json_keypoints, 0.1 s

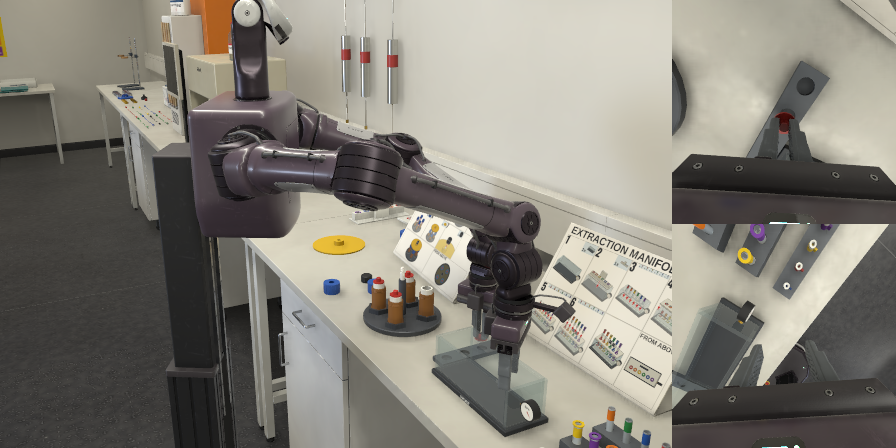R 556 -307 169, 0 0 -100, -37 -93 0, 53. L 558 71 52, 0 0 -100, 81 -59 0, 11. Base. Camera 356 -1365 810, -9 94 -32, 100 9 -2
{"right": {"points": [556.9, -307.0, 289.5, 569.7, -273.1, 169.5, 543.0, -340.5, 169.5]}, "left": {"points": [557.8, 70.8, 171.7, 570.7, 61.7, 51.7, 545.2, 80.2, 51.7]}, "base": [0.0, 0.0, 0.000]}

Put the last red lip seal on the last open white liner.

{"right": {"points": [556.6, -306.4, 289.7, 569.5, -272.7, 169.6, 542.8, -340.2, 169.8]}, "left": {"points": [534.6, 99.4, 198.5, 542.9, 93.5, 78.5, 526.3, 105.5, 78.5]}, "base": [-0.2, 0.1, 0.000]}
